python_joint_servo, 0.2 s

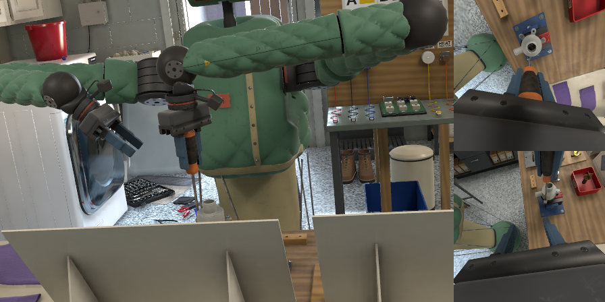R joints 118 72 -111 133 -53 51 139, 553 -190 243, 0 71 -71, 100 0 0, 55. L joints 107 27 -96 115 104 -85 140, 622 -43 219, 0 0 -100, 80 -60 0, 29. Torso joints 630. Camera 1869 259 584, -95 -17 -27, -14 98 -12
right.servo_j([2.066, 1.250, -1.946, 2.316, -0.920, 0.887, 2.427])
right.gripper.move(0.055)
left.servo_j([1.871, 0.474, -1.675, 2.011, 1.822, -1.486, 2.445])
left.gripper.move(0.029)
torso.move(0.630)

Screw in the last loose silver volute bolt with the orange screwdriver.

left.servo_j([1.865, 0.473, -1.672, 2.014, 1.810, -1.491, 2.444])
left.gripper.move(0.000)
